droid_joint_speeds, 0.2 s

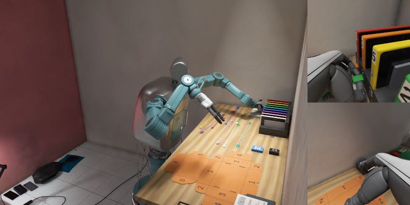R joints 106 64 -43 132 -112 114 -62, 504 -297 313, 51 35 -79, 57 -82 0, 96, tips 15 -12 123, 21 106 124, 4 106 125. L joints 115 64 -125 86 -144 62 -25, 644 563 15, 62 7 -78, 6 -100 -4, 7, tips 15 -31 106, 18 -61 109, 7 -45 63. Torso joints 155. Base. Camera 807 -1431 804, -47 81 -34, 87 49 -5

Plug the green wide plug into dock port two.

[0.00, -0.01, 0.00, 0.00, 0.00, 0.01, 0.00, 0.00, 0.000, 0.000, 0.000, 0.000, 0.000, 0.000, 0.000, 0.000, 0.000, 0.00, 0.00, 0.00, 0.00, 0.00, 0.00, 0.00, 0.88, -0.001, 0.009, -0.006, 0.000, -0.011, -0.001, 0.000, 0.000, 0.000, 0.000, 0.000, 0.000, 0.00]
